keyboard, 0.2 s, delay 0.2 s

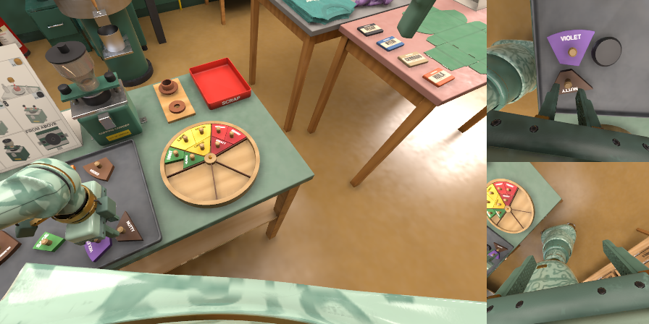R 220 112 224, 0 100 0, 100 0 -7, 110. L -305 527 152, 1 100 1, -28 0 96, 28. Base. Camera 1397, 0 85 53, 100 0 0

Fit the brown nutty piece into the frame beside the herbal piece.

L> f3 s1
